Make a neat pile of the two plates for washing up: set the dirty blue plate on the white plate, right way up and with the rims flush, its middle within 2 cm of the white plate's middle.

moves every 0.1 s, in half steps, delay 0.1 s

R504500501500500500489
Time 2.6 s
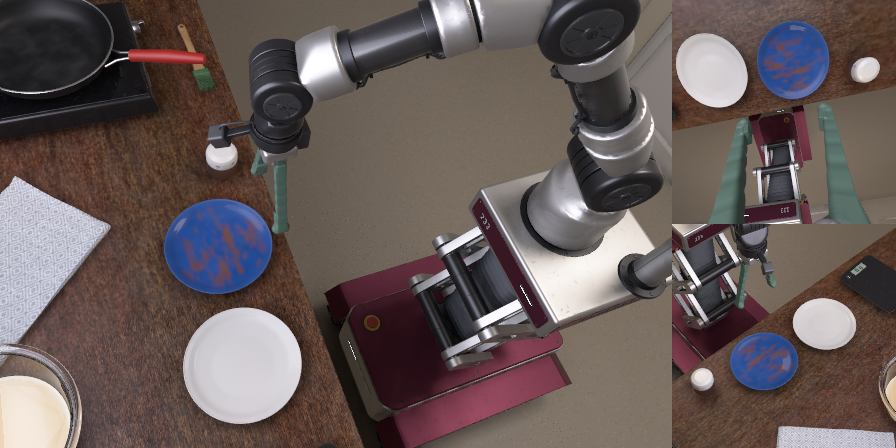C560 R501692366500600501465499594096e584590376

R502508508494506500500
R498524520485516500476
R495536531478524503500
R494542533476526503486
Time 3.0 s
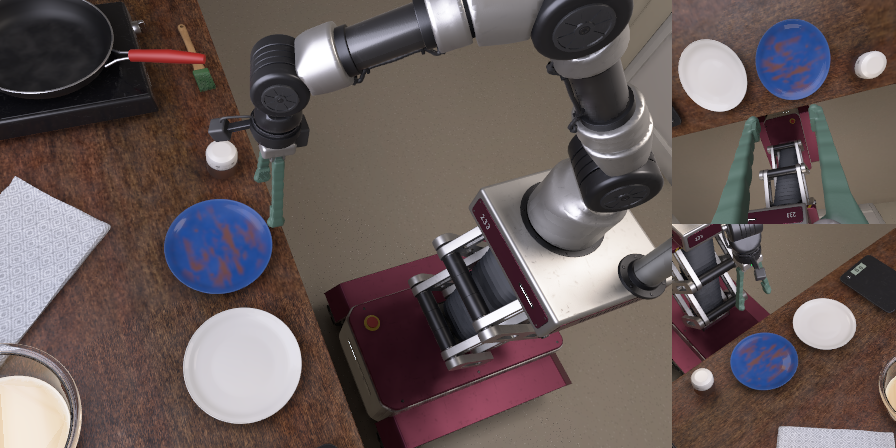C560 R500697369499600491475508596072e583591381

R496542533473528502500
R494544533473528502486
R492542534473528502500
R494542533473528502486
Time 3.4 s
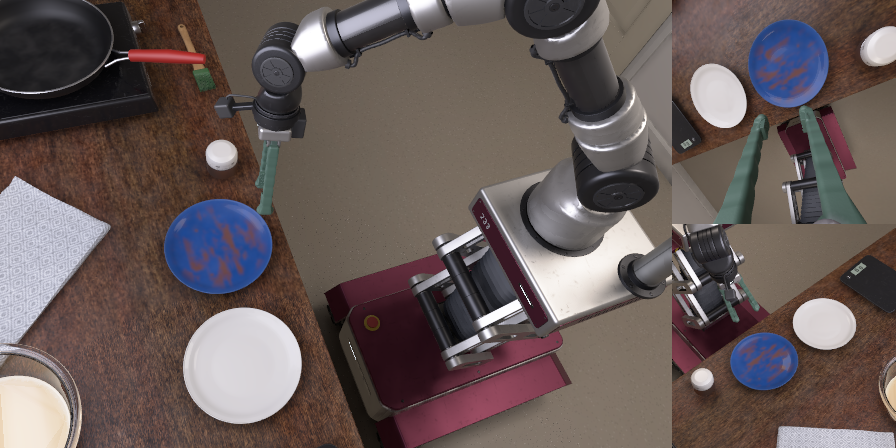C560 R498707376494596473495527596045e579594392

R494542533474526504500
R494542533474526504491
R495542535473528502500
R493542536473528502500
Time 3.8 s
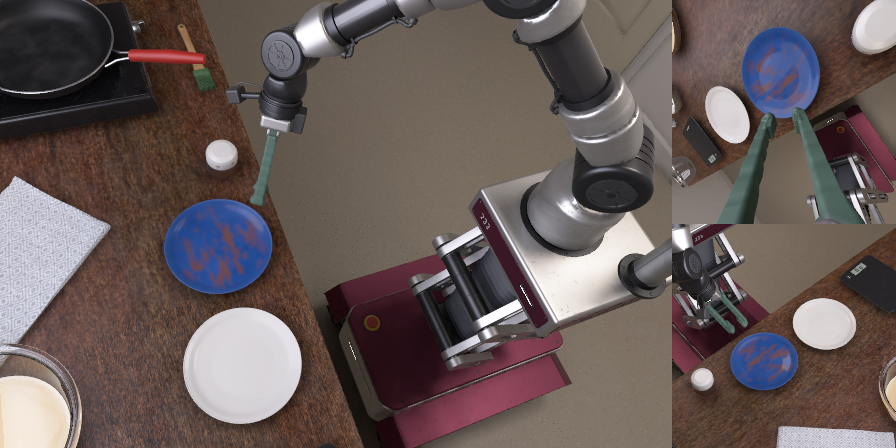C560 R496717383485589457514545588024e577600406

R493542536473528502500
R492542534473528502500
R493538532476526503500
R496534528478524503500
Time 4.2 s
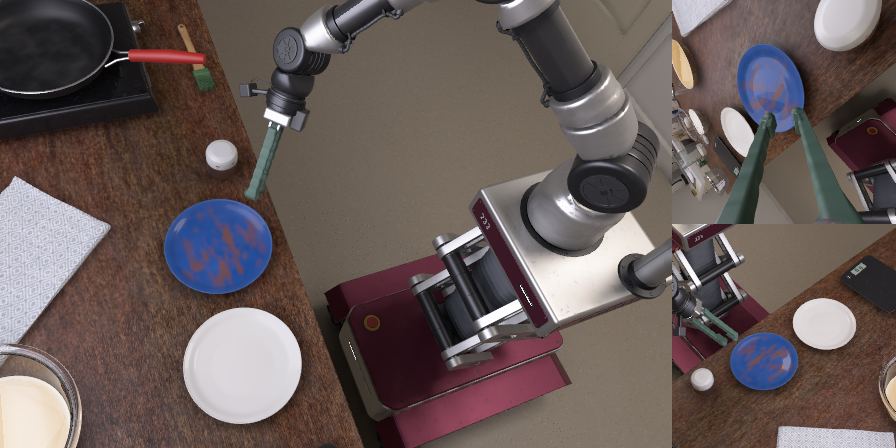C560 R494726390474579445530561574024e575609422

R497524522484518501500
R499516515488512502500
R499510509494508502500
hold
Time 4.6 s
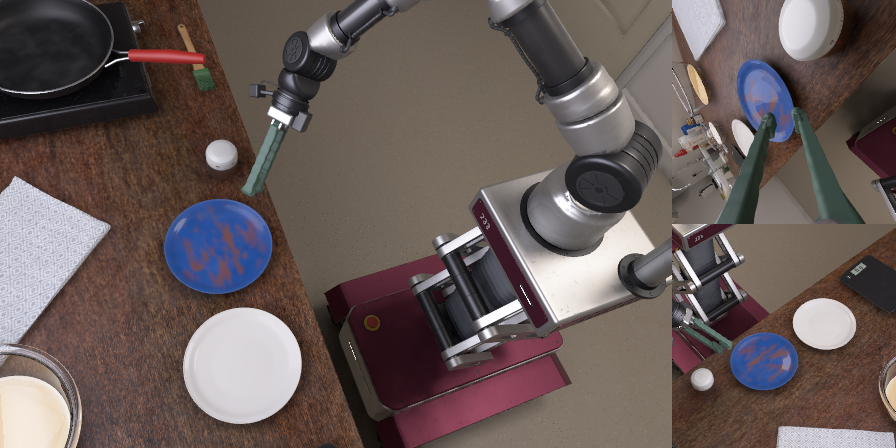C560 R493731394467574441536567564024e576614431

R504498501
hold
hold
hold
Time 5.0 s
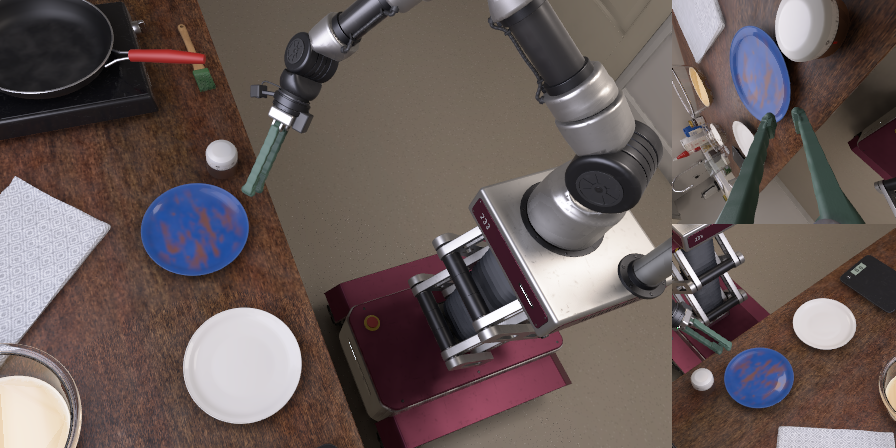C560 R493731394467574442536567564024e576614431

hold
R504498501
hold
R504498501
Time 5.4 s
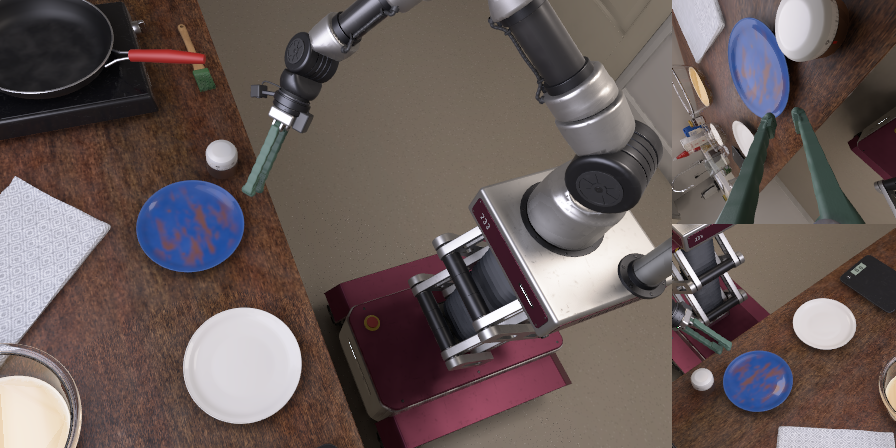C560 R493731394467574442536567564024e576614431

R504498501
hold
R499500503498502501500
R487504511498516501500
